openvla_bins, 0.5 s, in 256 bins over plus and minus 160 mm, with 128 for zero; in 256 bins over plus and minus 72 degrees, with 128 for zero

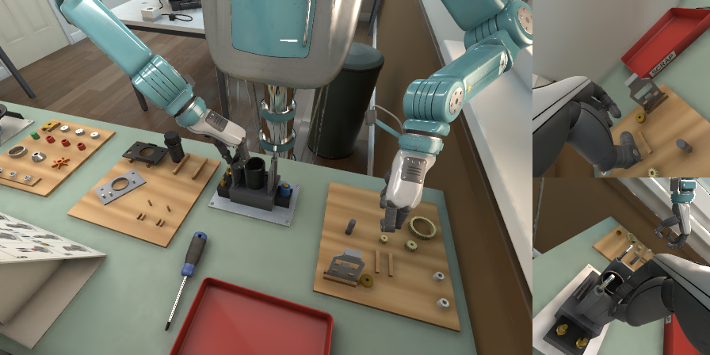R -76 -41 607, 4 61 79, 96 19 -20, 0, tips 14 40 125, 21 55 126, 3 55 125. L 226 76 507, -1 67 74, 28 -71 65, 15, tips 18 -26 106, 17 -68 107, 6 -43 74. Base. Camera 567, 1 -67 -74

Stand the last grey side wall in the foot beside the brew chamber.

128 130 130 128 127 127 0 128 121 131 129 134 131 128 131 130 128 128 128 128 128 128 39 128 128 128 128 128 128 128 128 128 128 128 128
